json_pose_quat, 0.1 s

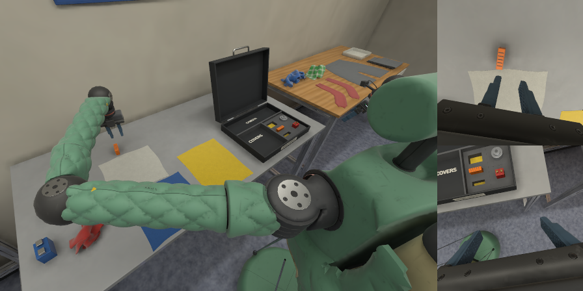R 520 -361 235, 36 21 -91, 50 -86 0, 110. L 693 792 127, 0 0 -100, 22 -98 0, 34. Base. Camera -131 481 772, 70 -18 -69, -22 -98 4
{"right": {"position": [0.520, -0.361, 0.235], "rotation": [0.057, -0.943, -0.255, -0.209], "gripper": 0.110}, "left": {"position": [0.693, 0.792, 0.127], "rotation": [0.002, 0.994, 0.109, -0.001], "gripper": 0.034}, "base": [0.000, 0.000, 0.000]}

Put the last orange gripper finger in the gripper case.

{"left": {"position": [0.703, 0.824, 0.105], "rotation": [0.002, 0.990, 0.139, 0.003]}}
